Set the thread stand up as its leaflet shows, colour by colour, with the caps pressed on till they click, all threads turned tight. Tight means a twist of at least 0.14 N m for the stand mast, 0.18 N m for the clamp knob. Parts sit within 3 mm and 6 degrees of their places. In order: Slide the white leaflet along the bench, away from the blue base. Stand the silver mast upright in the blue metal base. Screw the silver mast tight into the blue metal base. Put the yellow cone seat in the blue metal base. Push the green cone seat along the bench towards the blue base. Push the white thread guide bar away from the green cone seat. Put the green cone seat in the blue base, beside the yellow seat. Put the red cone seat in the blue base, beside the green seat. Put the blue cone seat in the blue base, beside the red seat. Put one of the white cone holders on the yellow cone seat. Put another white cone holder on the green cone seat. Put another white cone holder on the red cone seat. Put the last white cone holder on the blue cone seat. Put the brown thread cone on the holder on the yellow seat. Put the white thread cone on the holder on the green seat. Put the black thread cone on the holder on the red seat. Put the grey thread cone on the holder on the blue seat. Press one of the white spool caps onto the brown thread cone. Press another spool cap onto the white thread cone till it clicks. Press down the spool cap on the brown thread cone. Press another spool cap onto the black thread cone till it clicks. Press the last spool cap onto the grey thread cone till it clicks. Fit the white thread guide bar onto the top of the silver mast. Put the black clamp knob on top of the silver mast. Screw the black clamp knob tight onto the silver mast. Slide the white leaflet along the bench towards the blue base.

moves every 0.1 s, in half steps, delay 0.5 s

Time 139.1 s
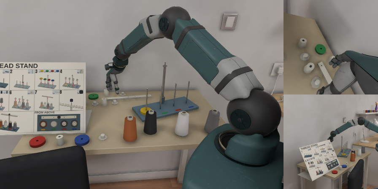C526 R463614493508599490441513579078t515502625i524596626m506594625e525524413

R472534510
R488528505m500499500
hold
hold
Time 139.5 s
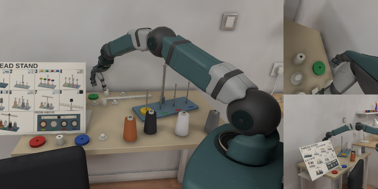C526 R443614500508600504427503569081t515499624i523594625m506595625e517543415

hold
hold
hold
R501516498
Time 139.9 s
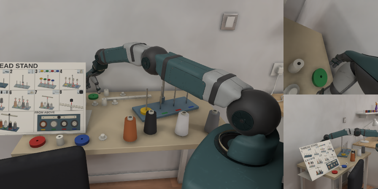C526 R438620502507599507425500566081t515499624i523594625m506595625e516552416

R502530499
R502538499501498498500
R500534500
R500528500
R500524500
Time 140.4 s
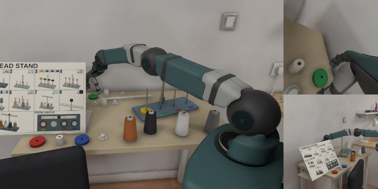C526 R438621502506599508425500566081t515499624i523594625m506595625e516552416

R500512500
hold
hold
Rt500507500i500493500m500494500
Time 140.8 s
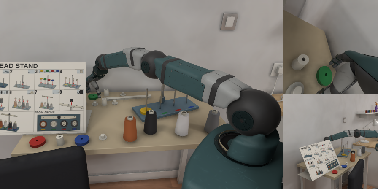C526 R438628502507599508425500566081t515499624i523594625m506595625e515557416

Rt500512500i500488500m500488500
Rt500502500i500498500m500499500
Rt500506500i500496500m500498499
Rt500509500i500495500m500497499
hold
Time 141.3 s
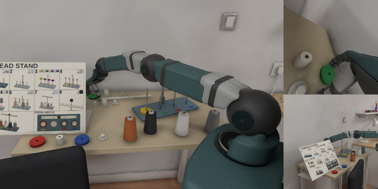C526 R438630502507599508425500566080t515499624i523594625m506594625e515558416

Rt500507500i500495500m500495500
Rt500506499i500494500m500495500
Rt500498500m500496501
Rt500499500i500499500m500500501
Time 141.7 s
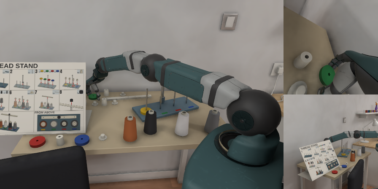C526 R438630502507599508425500566065t515507624i523587625m506588625e515558416

Rt500505500i500499500m500499500
Rt500510499i500498500m500499499
Rt500508499m500498499
Rt500508499i500496500m500496499
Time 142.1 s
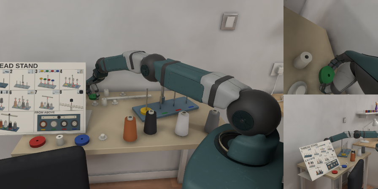C526 R438630502507599508425500566052t515515624i524581625m506582625e515558416

Rm500495499
Rm500495500
hold
R502498501
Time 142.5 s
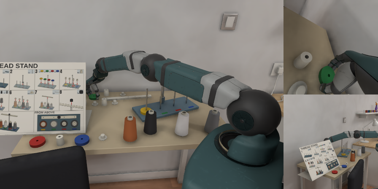C526 R438630502507599508425500566051t515516624i524581625m506582625e515558416

R506482500
R514460496500502500500
R539440489500504500500
R568438476500506500500
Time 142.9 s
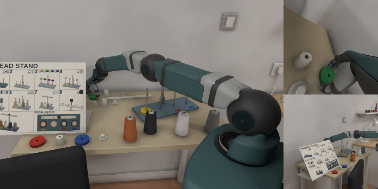C526 R438630502507599508425500566050t515516624i524581625m506582625e515558416

R591442468500508500500
R601450463500508500500
R605454462498510499500
R607456463499510498500
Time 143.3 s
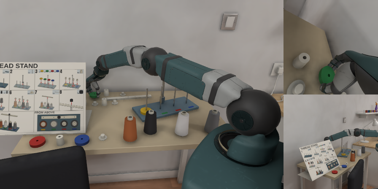C526 R441623501507599508425500566050t515516624i524581625m506582626e517546416

R607456461499510498500
R607456461499510498500
R606456460498512499500
R607456463498512499500
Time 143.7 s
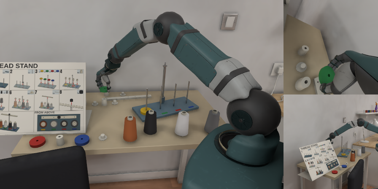C526 R461612494507599508429499571050t515516624i524581625m506582626e527518410

R607456463499514498500t501507499
R607456463497514497500
R607456461496514499500
R607456461498514499500
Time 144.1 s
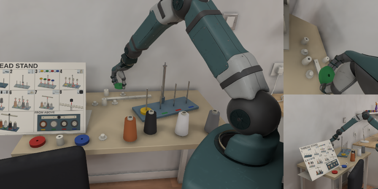C526 R482603485507599508435499576050t515516624i524581625m506582626e539501401

R605458462498516499500
R601462463498516499500
R586476469499514498500
R572494475499512498500
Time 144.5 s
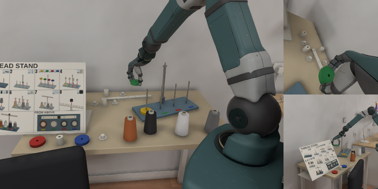C526 R503594477508599506442499582050t516516624i524581625m506581626e551489390

R548514487
R526526495498504499500
R511522499
hold
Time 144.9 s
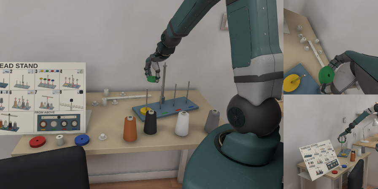C526 R522587469509599506451499587050t516516624i524581625m506581626e561482377

R502500501500500500500
hold
hold
hold
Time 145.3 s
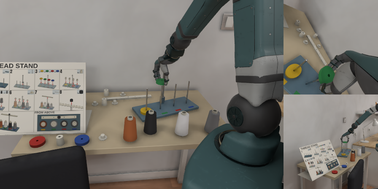C526 R529591467509599505455500589050t516516624i524581625m506581626e563482376

R502508501502502501500
R502516501503504503500
R502522501
R500524500502500501500
R500534500501494496500
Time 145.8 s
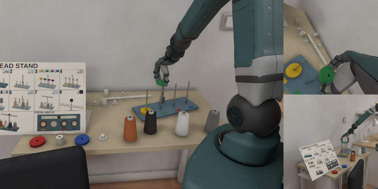C526 R529591467509599505455500589050t516516624i524581625m506581626e563482376

R498544499504488493500
R498552499508476486500
R497552497513466479500
R497552495516462475500
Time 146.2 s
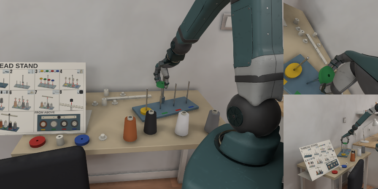C526 R529595467508599506456498590050t516516624i524581625m506581626e562482379

R497554495518464476500
R499560496513472483500
R499566498510484488500
R500562500504492495500
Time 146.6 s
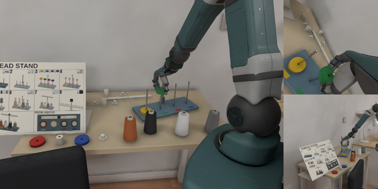C526 R529604467516598513443499582050t516516624i524581625m506581626e559485385

R500554500
R500538500
R500526500
R500514500
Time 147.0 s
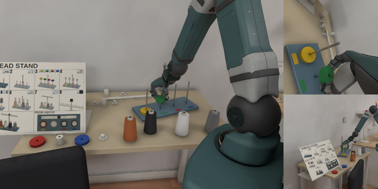C526 R529616467525593527427500569050t516516624i524581625m506581626e555490393

hold
hold
Rt500504500i500498500m500498500
Rt501500500i501500500m501500500
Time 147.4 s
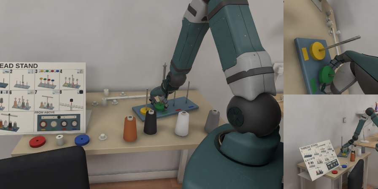C526 R529625467525593527427500568050t516516624i524581625m506581626e553495400

Rt500498500i500502500m500502500
Rt500496500i500505500m500505500
Rt500494500i500507500m500506500
Ri501508500m500503499
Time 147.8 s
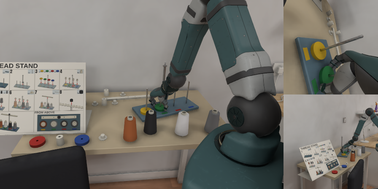C526 R529625467525593528427500568051t516515624i523580625m506581626e553495400

Rt499497500i501507500
Ri501506501m500499500
R502502501
Ri502503500
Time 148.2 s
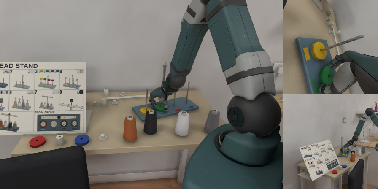C526 R529625467525593528427500568058t516511624i523582625m506586626e553495400

Ri502502500
Ri502501500
hold
R502492501
R500472500i501500500
R495442496500498500500i500497500
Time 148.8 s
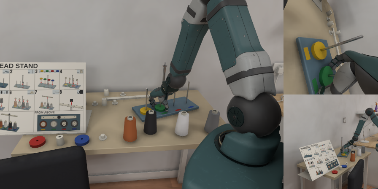C526 R529625467525593528427499568064t515508624i524589626m506586625e553495400

R488414490500496500500i499497500
R474400482499494502500t500497500i499500500m500503500
R460398474498492501500
R446408465497490503500
R433416459497488503500
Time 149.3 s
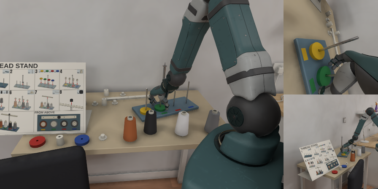C526 R529619466525593528426500568064t515508624i525588626m506586626e554492396

R420438452494486505500
R408464446494484507500
R400486441492484506500
R397494440491484508500
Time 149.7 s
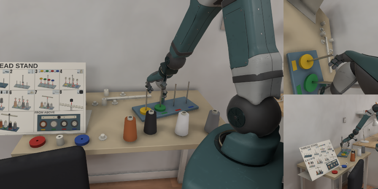C526 R521599461522593528423499564068t515506624i524588626m506588625e559483379

R395496440491486508500
R393496439489486507500
R391496439489488507500
R390496441489488507500
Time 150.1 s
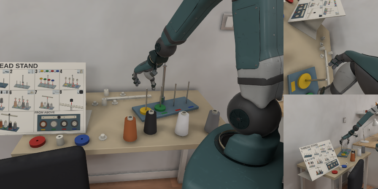C526 R504590451516595527416499555068t515505624i524588626m506589625e559481370

R392496443489490507500
R392500443488492507500
R391506445489492507500
R391518445490492505500
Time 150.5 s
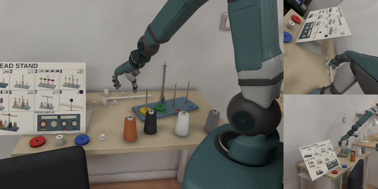C526 R483589440510597522412498547068t515505624i524588626m506589625e553481370

R395532446490494505500
R398542449491494503500
R400548452491494503500
R399550454491496503500
